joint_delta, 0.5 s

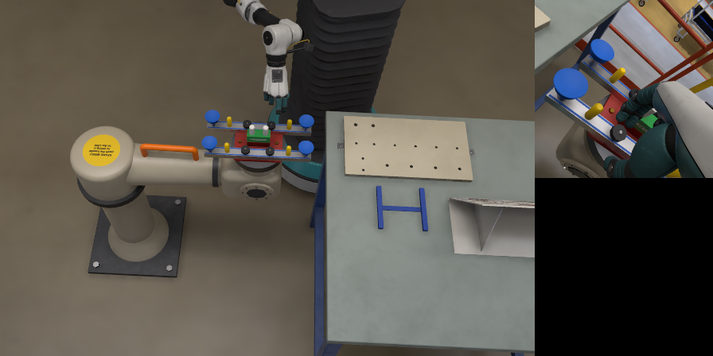R joints -17 39 135 18 -78 35, 357 -327 978, 0 0 -100, 99 -15 0, 43, tips 15 18 124, 23 76 125, 7 76 126, -10 40 66, -22 39 59. Torso joints 441. Base. Camera 1436 -605 2524, -46 11 -88, 18 98 2

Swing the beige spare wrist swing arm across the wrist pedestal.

R501499500500499499501t500500500i500500500m500500500r500500499l500500500 B496398505
